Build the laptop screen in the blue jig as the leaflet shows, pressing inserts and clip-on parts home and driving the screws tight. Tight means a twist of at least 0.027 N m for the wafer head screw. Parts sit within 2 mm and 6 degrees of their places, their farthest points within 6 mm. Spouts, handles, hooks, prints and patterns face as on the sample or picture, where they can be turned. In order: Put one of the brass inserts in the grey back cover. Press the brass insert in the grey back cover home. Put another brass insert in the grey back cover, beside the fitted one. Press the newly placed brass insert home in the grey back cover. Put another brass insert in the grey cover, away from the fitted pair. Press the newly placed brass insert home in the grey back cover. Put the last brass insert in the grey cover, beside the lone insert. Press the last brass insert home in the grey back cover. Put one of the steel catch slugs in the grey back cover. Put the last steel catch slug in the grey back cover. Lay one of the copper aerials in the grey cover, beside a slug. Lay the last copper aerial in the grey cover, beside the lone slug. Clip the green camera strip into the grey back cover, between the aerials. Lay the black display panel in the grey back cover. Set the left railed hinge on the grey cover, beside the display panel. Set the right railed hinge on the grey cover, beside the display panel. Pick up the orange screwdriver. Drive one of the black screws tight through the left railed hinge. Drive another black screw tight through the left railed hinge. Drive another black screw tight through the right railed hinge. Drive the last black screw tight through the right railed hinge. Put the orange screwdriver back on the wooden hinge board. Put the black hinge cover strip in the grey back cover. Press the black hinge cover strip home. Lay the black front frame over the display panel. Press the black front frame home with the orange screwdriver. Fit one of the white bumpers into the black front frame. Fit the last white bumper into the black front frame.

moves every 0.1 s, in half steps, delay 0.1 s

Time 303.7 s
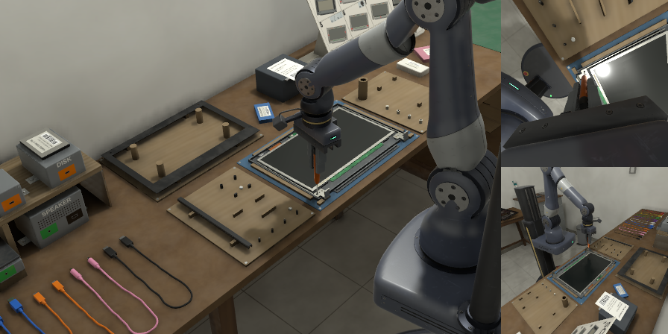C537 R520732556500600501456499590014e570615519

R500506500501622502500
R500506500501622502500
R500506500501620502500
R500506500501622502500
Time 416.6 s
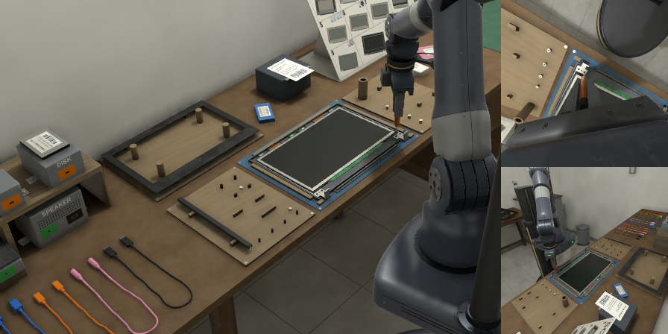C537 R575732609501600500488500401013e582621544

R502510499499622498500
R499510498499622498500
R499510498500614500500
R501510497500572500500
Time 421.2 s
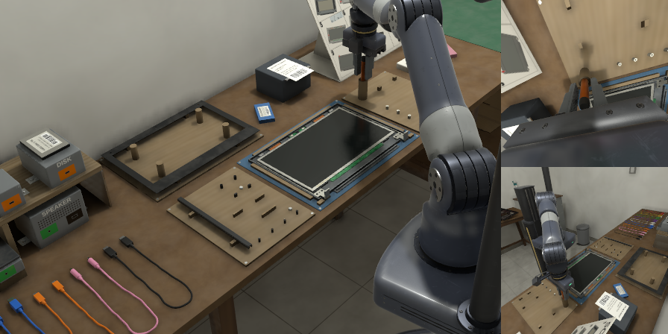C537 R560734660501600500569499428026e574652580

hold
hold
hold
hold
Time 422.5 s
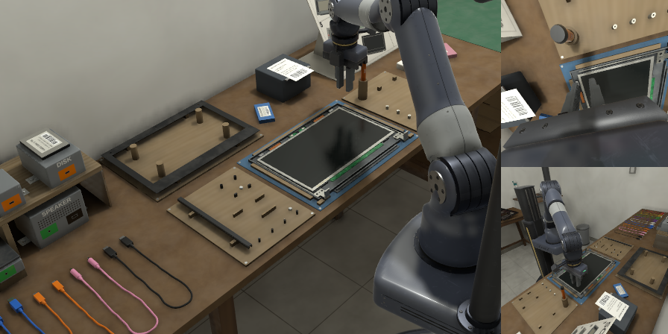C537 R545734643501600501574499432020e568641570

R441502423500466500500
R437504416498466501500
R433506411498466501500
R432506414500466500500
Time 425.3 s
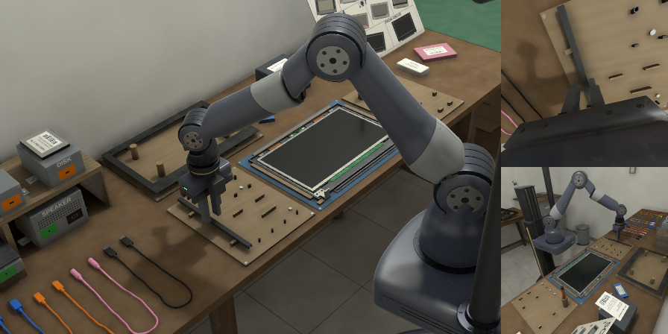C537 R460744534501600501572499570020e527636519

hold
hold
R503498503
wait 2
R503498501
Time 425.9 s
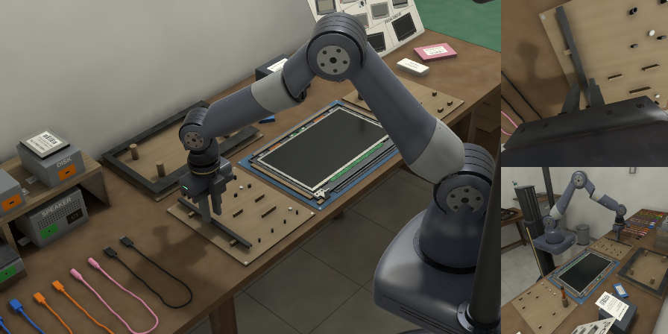C537 R461744535501600501572499569020e527636519

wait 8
R502506499499500503500
R502512499
R503514501
R503512501
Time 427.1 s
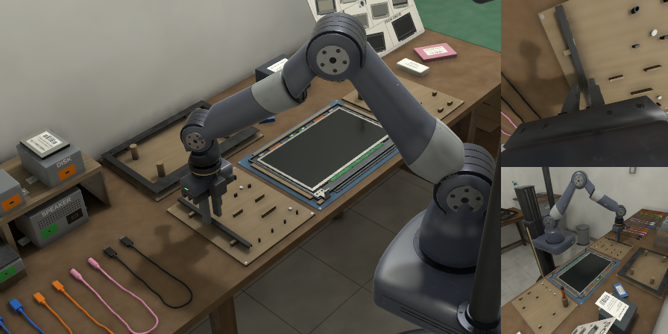C537 R461745535500600500572500569020e527636520

R503508501
hold
hold
R502498499500500500496
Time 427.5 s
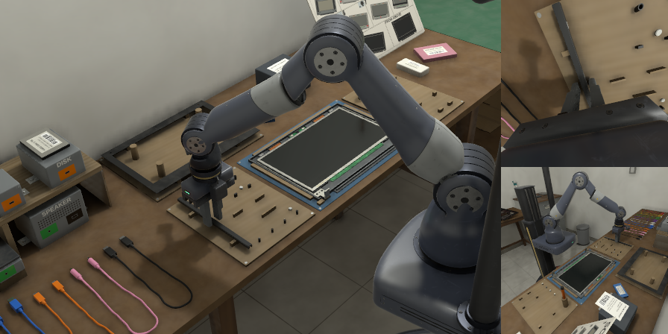C537 R461748535500600500572500569020e526637520

hold
R502498499500500500496
hold
R503498501500500500497
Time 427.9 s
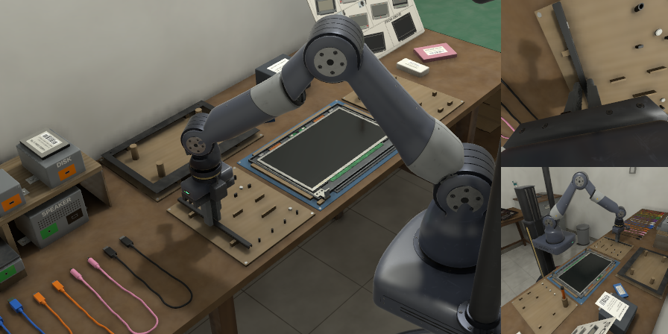C537 R461747535500600500572500569013e526637520

hold
R503498501500500500497
hold
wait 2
R503484501
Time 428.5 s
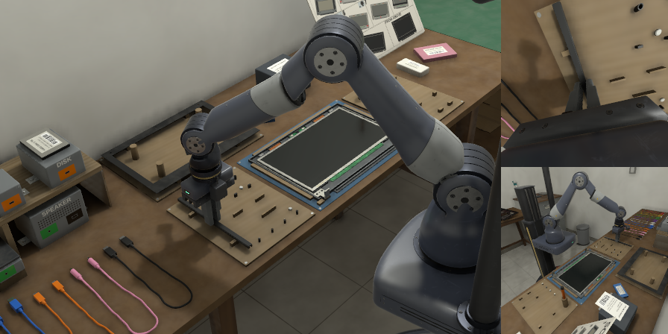C537 R461747535500600500572500569010e526637520

R505470502
R519470509500508500500
R538478516500518500500
R558488529500530500500
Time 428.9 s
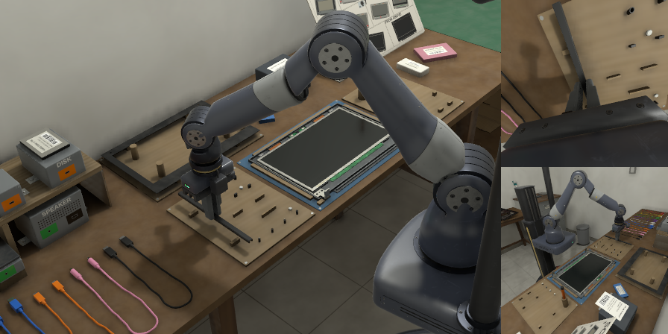C537 R462743536500600500573500568010e529634520

R576494539500540500500
R589498544500546500500
R597498547500550500500
R598498549500550500500
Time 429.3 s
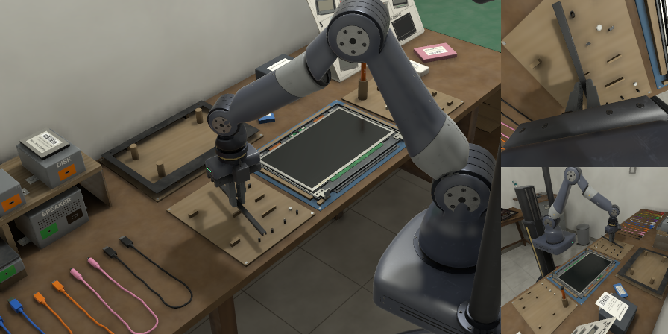C537 R477742543500600500589500545010e538628522

R598500549500550500500
R597500547500552500500
R597498547500552500500
R598498549502550499500
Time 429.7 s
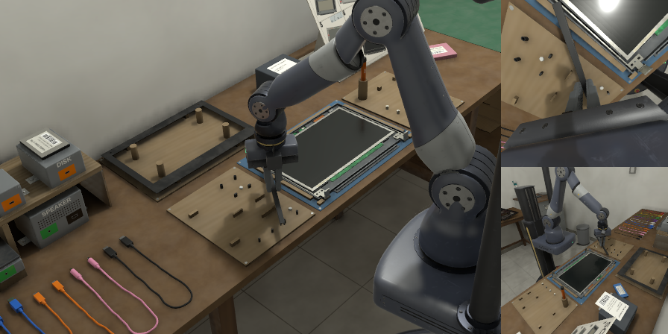C537 R498742554499600500600501508010e550622526

R598498549501550497500
R597500547499550498500
R595500548500550500500
R596498550502550499500
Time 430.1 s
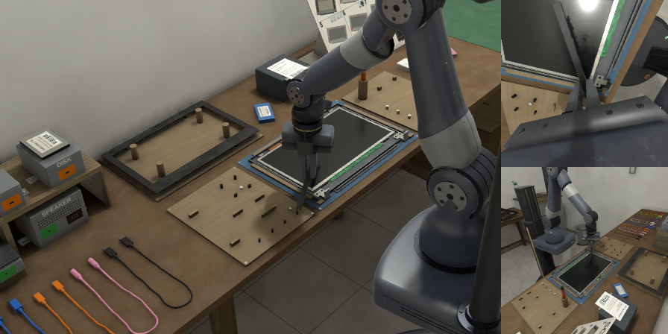C537 R519742565500600500595500470010e561619529

R595498548502548499500
R584500542500546500500
R572502536499542498500
R559510535501526497500
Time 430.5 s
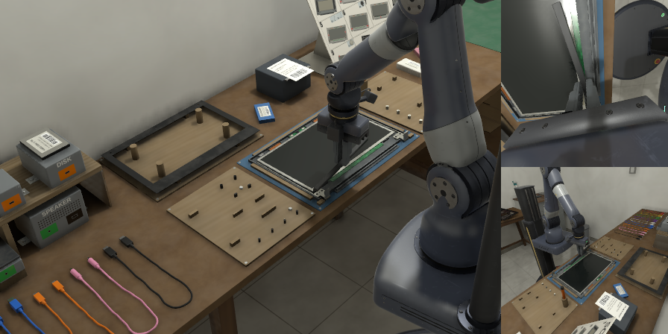C537 R539742575499600500578501437010e570618531

R547516534501510497500
R533518527
R521516519
R510508509500500500500
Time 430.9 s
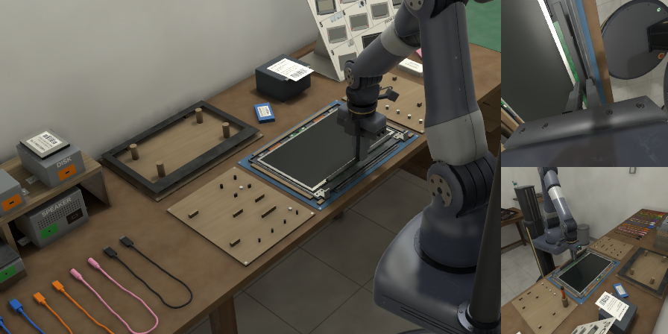C537 R549745582500600500569500428010e572619536

R503502503
hold
hold
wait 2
R499500498
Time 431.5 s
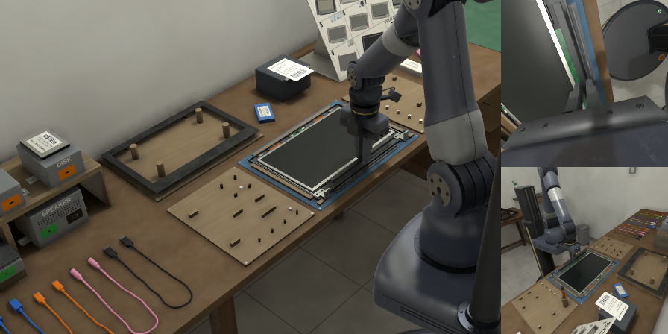C537 R550746583500600500569500428010e572619538

R497500499
hold
hold
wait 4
R507502491
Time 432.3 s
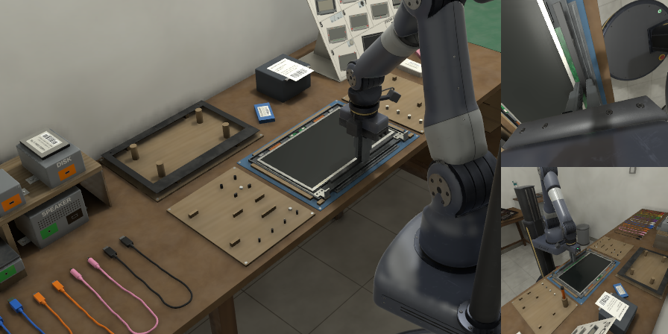C537 R550746583500600500570500428010e572619538

R514504483
R517506484
R514510487
R506510493
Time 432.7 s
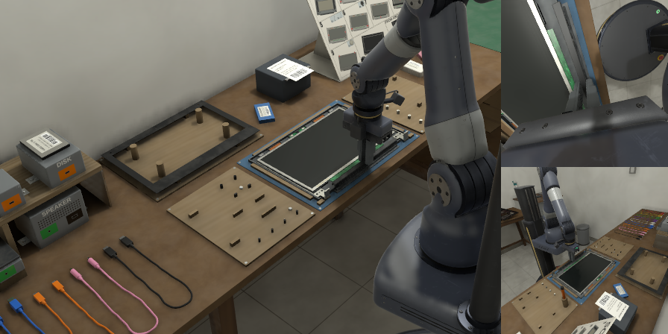C537 R552747581500600500569500428010e573619537

R501508497
R502506499
R502506499
R500504500
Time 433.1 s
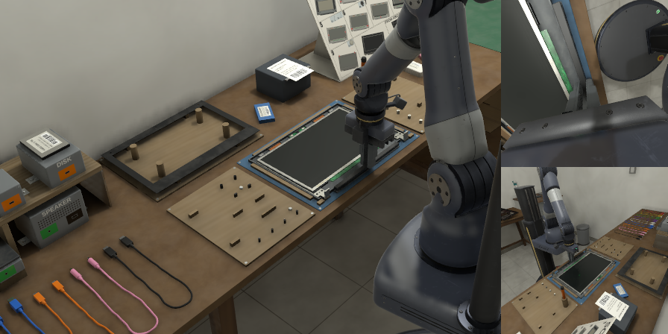C537 R553749580500600500570500428010e572619538

hold
hold
R500500500500500500503
hold
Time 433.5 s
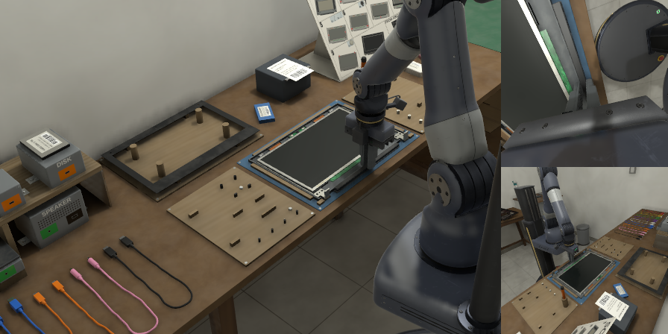C537 R553749580500600500569500428010e572620538

hold
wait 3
R502496499
R502492499500500500496
hold
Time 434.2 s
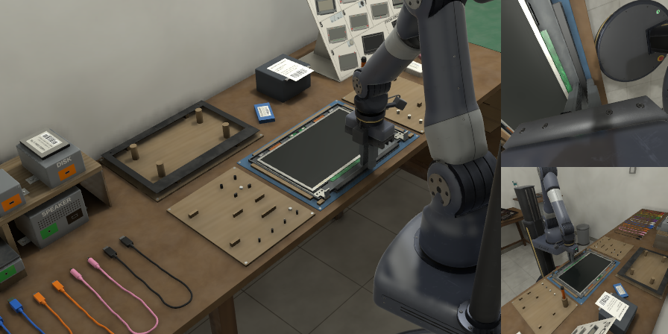C537 R553749580500600500569500428013e572619538

hold
R500498500500500500497
hold
hold
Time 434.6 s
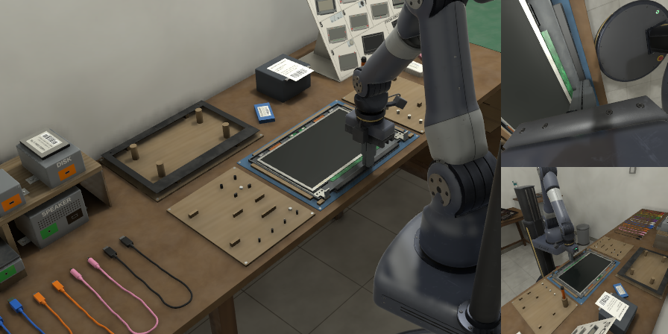C537 R553748580500600500569500428000e573619537

R500500500
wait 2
R502504499
R502508499
R500508500
R500512500
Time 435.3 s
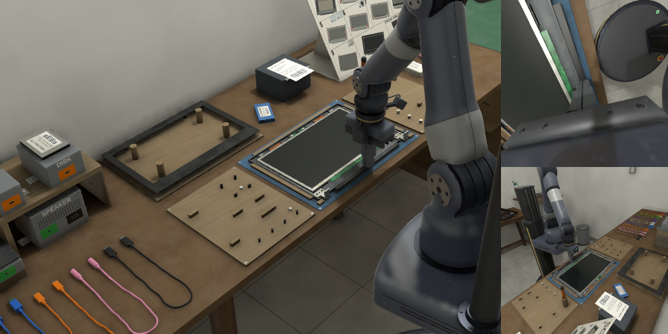C537 R553749580500600500569500428000e572619538

hold
hold
R500494500
R498478501500500500540
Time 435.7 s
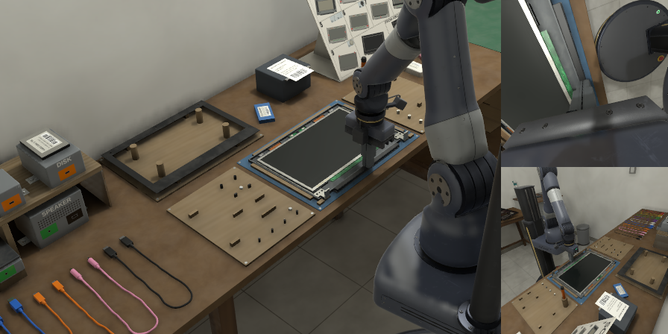C537 R553749580500600500569500428000e572619538

R482464503501500502540
R461462506501500502540
R432476510500500500535
R408492514
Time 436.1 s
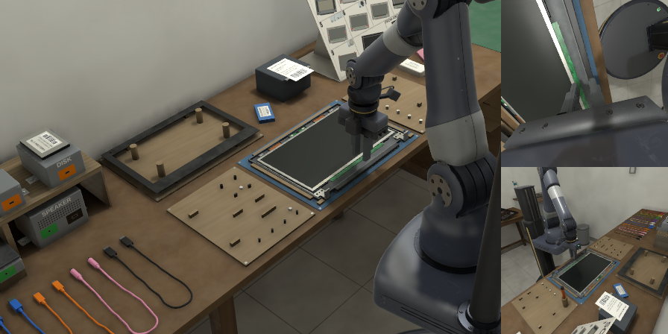C537 R547742581500600500569500428026e573618534

R396500517
R392500518
R390498517
R392498516
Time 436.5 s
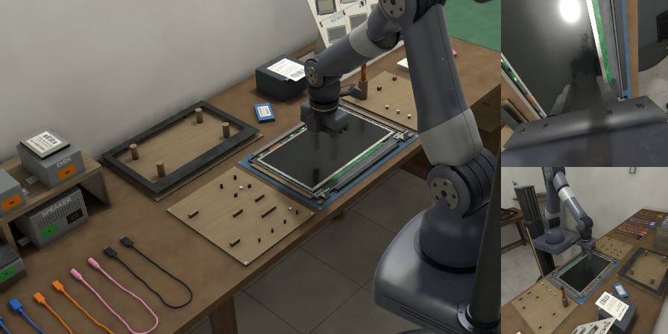C537 R524742584500600500569500428048e562622538

R392500518
R392500518
R392498516
R390498517
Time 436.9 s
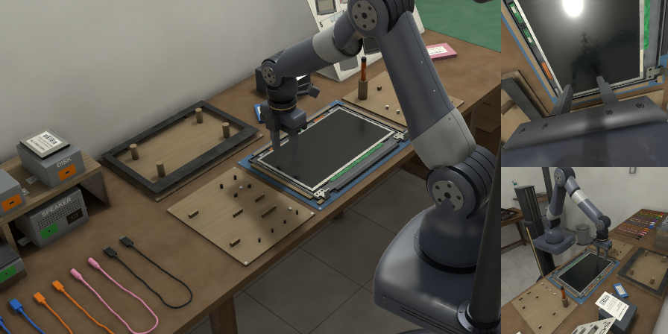C537 R500742588500600500569500428048e550629542

R392500518
R394500517
R392498518
R394498517
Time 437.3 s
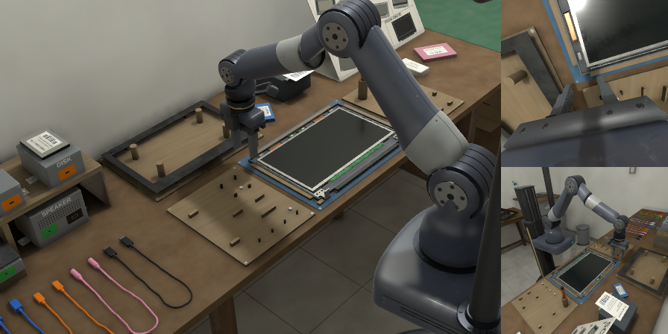C537 R476742592501600500569500428048e536640546

R402498516
R419500513
R445504509
R469508505
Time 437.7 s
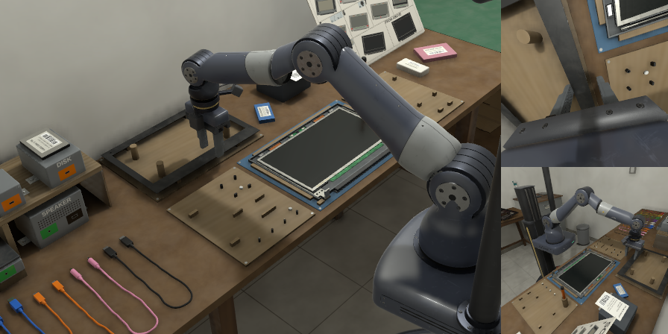C537 R456743595500600500569500428048e524654549

R490506502
hold
hold
hold
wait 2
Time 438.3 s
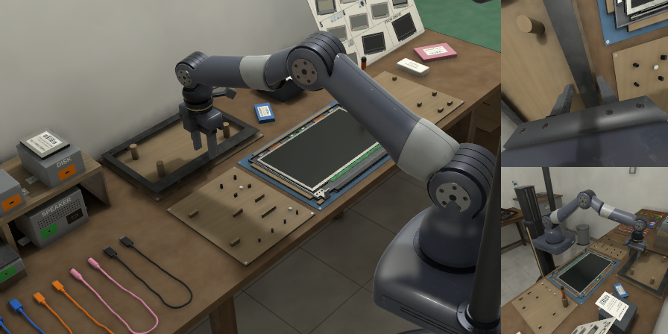C537 R454744595500600500569500428048e521659550

R503496501
hold
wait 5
R502508499
R502516499
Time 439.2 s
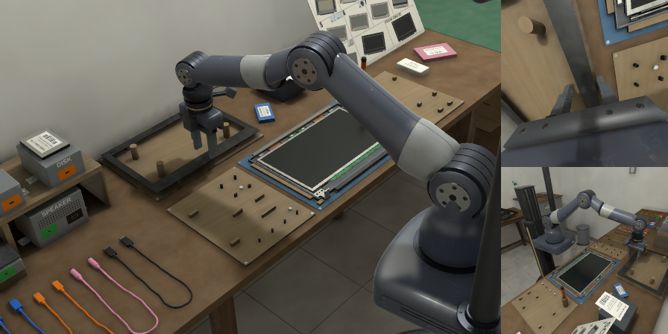C537 R454744595500600500569500428048e521659550

R502518499
R502514499
R502508499
R502502499
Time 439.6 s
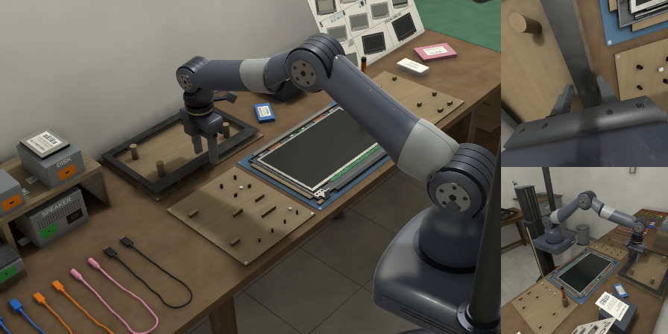C537 R454747595500600500569500428048e520660551

hold
R502498499500500500495
hold
R502498499500500500495
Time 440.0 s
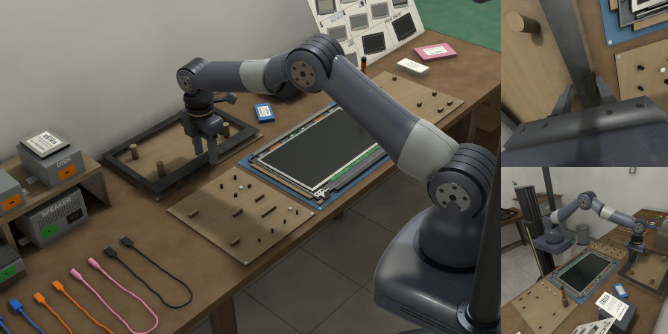C537 R454748595500600500569500428043e520660551

R502498499500500500495
R502498499500500500495
R502498499500500500495
hold
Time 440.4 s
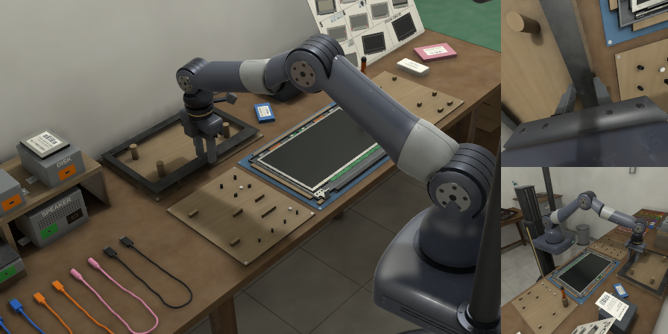C537 R454748595500600500569500428036e520660551

R503498501500500500495
R503498501500500500495
R502498499500500500504
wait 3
R503484501
R503468501
R502454499
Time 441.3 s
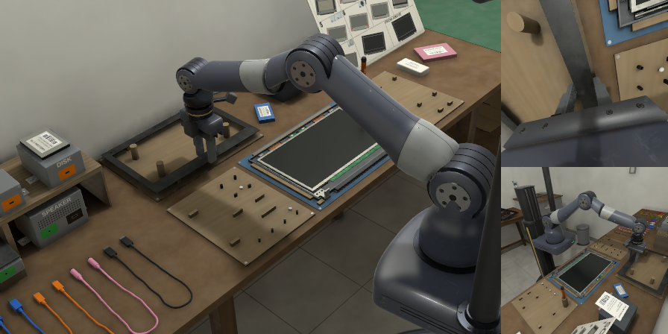C537 R454747595500600500569500428036e520660550

R508452492
R524466474
R544484457
R558494442
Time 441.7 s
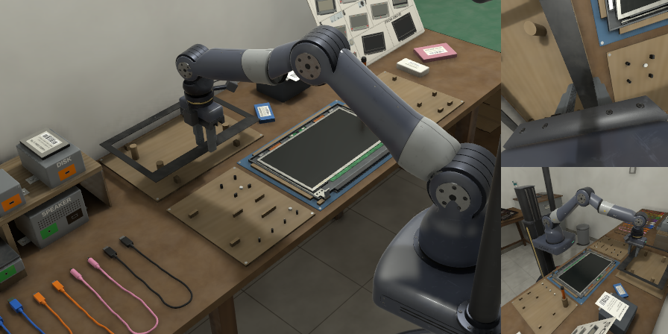C537 R456738593500600500569500428036e523653548

R566496432
R569498429
R570500430
R568500431
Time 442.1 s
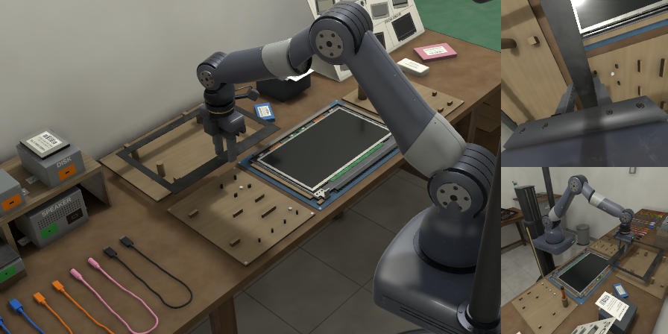C537 R470738579500600500569500428036e533638539

R567498429
R567498429
R568498431
R572498434
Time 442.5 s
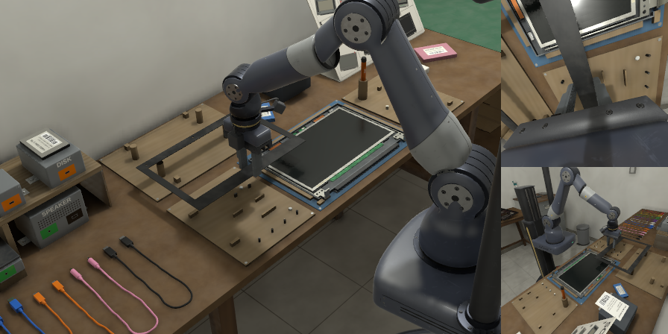C537 R484738564500600500569500428036e543627531

R576500439
R584500457
R591500483
R590502516
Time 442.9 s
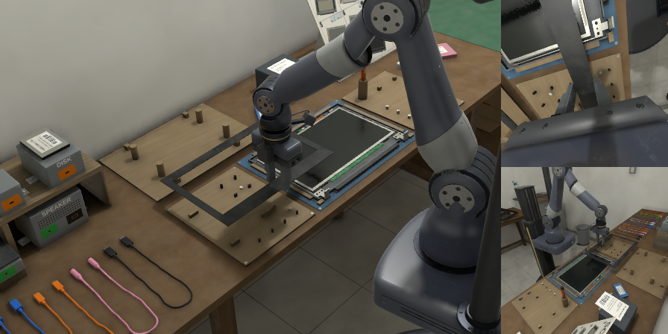C537 R501738552500600500569500428036e555620523

R587502539
R581502556
R577502562
R574502566
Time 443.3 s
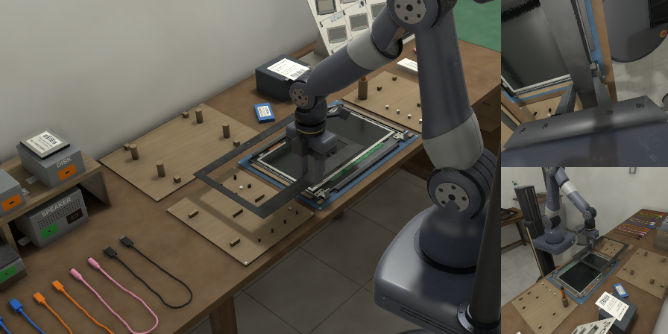C537 R519738559500600500569500428036e564617524

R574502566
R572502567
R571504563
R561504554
